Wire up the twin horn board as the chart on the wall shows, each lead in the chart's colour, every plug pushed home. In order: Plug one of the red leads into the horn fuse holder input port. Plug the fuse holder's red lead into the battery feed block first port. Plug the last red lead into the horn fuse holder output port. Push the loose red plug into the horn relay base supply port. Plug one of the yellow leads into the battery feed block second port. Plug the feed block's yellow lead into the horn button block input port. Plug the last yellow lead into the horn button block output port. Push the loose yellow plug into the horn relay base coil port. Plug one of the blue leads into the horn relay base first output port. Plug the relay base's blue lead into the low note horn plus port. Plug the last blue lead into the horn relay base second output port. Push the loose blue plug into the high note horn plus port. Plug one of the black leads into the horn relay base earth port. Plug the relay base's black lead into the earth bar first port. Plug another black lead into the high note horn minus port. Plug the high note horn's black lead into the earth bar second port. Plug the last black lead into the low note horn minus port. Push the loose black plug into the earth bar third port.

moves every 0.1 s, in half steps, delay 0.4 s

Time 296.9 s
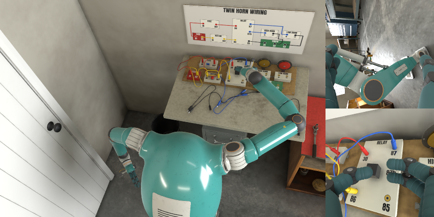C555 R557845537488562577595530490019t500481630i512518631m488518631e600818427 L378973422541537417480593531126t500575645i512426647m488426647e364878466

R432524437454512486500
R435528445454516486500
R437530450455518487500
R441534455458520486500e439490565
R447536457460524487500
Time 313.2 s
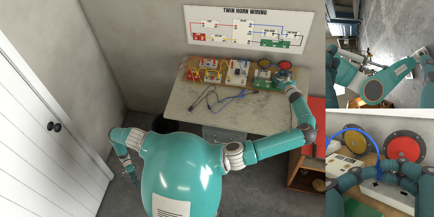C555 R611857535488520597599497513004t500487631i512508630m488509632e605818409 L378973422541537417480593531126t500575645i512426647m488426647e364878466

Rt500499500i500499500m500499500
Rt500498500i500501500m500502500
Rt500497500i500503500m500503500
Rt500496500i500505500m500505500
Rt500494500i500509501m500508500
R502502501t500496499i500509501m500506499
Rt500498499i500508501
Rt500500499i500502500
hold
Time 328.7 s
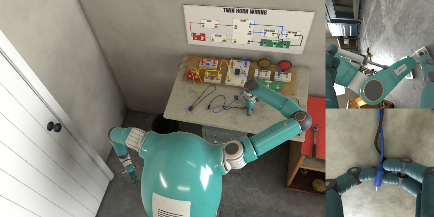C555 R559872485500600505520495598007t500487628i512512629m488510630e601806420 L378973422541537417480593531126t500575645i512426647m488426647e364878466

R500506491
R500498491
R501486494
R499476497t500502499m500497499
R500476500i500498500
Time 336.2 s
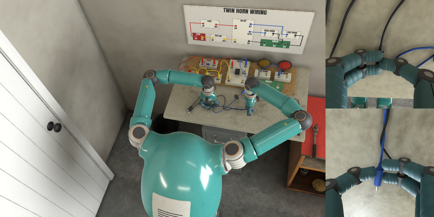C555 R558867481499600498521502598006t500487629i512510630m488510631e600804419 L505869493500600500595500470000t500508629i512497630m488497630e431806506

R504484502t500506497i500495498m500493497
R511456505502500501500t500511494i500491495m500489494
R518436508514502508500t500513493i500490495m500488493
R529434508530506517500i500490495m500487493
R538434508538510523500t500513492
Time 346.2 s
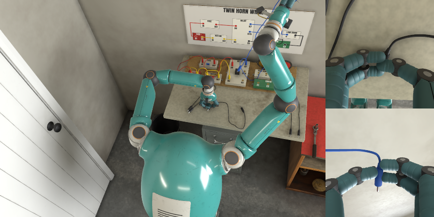C555 R583684481554483582512405472003t500488629i512508630m488509631e578763419 L505870493500600500595500470000t500504626i512500628m488500627e431806506

hold
hold
hold
hold
hold
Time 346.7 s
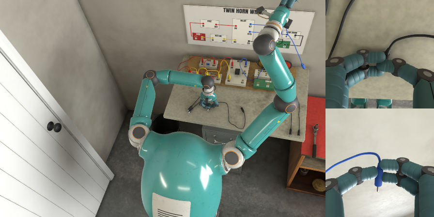C555 R583684481554483582512405472003t500488629i512508630m488509631e578763419 L505870493500600500595500470000t500504626i512500628m488500627e431806506

hold
hold
hold
hold
hold
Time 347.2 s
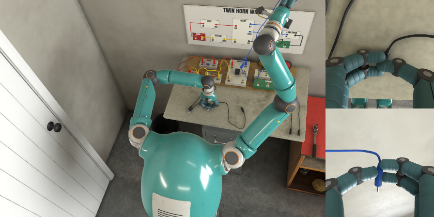C555 R583684481554483582512405472003t500488629i512508630m488509631e578763419 L505870493500600500595500470000t500504626i512500628m488500627e431806506

hold
hold
hold
hold
hold
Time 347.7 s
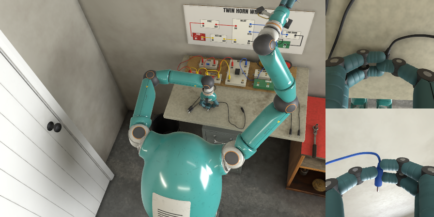C555 R583684481554483582512405472003t500488629i512508630m488509631e578763419 L505870493500600500595500470000t500504626i512500628m488500627e431806506

hold
hold
hold
hold
hold
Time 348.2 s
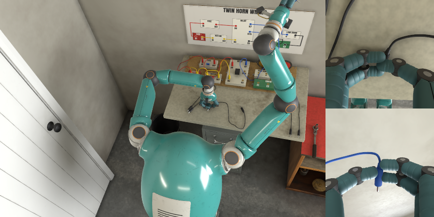C555 R583684481554483582512405472003t500488629i512508630m488509631e578763419 L505870493500600500595500470000t500504626i512500628m488500627e431806506

hold
hold
hold
hold
hold
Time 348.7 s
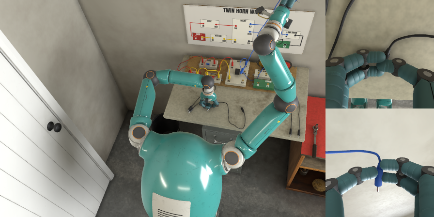C555 R583684481554483582512405472003t500488629i512508630m488509631e578763419 L505870493500600500595500470000t500504626i512500628m488500627e431806506

hold
hold
hold
hold
hold
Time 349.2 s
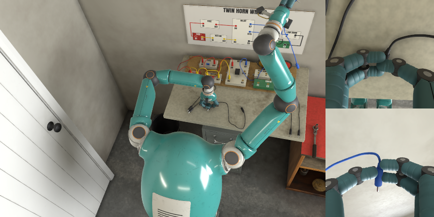C555 R583684481554483582512405472003t500488629i512508630m488509631e578763419 L505870493500600500595500470000t500504626i512500628m488500627e431806506

hold
hold
hold
hold
hold
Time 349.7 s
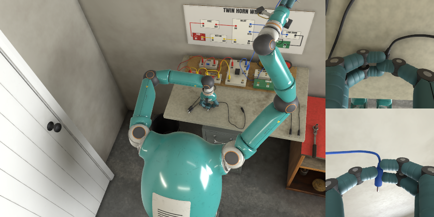C555 R583684481554483582512405472003t500488629i512508630m488509631e578763419 L505870493500600500595500470000t500504626i512500628m488500627e431806506

hold
hold
hold
hold
hold
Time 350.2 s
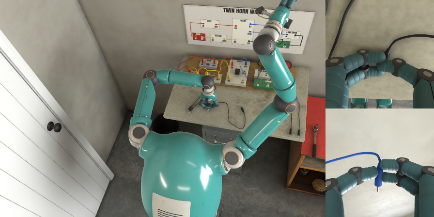C555 R583684481554483582512405472003t500488629i512508630m488509631e578763419 L505870493500600500595500470000t500504626i512500628m488500627e431806506

hold
hold
hold
hold
hold
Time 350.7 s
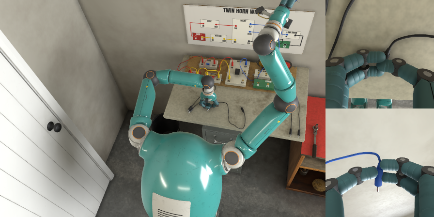C555 R583684481554483582512405472003t500488629i512508630m488509631e578763419 L505870493500600500595500470000t500504626i512500628m488500627e431806506

hold
hold
hold
hold
hold
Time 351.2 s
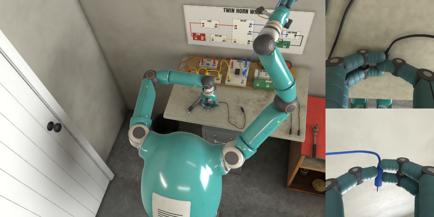C555 R583684481554483582512405472003t500488629i512508630m488509631e578763419 L505870493500600500595500470000t500504626i512500628m488500627e431806506

hold
R501538492 L500490500t500493496m500505498
R504576482499498502500t500511494i500492496m500489494 L500476500t500495497i500504498m500504499
R509602469494492508500t500510494i500493496m500490494 L502456501t500496498i500503499m500503499
R510610463487484514500t500509495i500494497m500490495 L496446498497498501500t500496498i500502499m500502499
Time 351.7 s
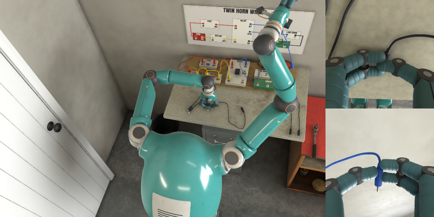C555 R583684481554483582512405472003t500488629i512508630m488509631e578763419 L505870493500600500595500470000t500504626i512500628m488500627e431806506

R506614461483478514500t500508496m500491495 L475446493490488502500t500497498i500502499
R505612465482476516500e551558420 L452452485482478505500t500497498i500502499m500502499
R506614467482476516500t500507496i500495497 L429444478472464509500m500502499
R506616467483476514500m500492495 L413434468462454512500
R504620471485476513500 L398434464458452512500t500498499i500501499m500501499
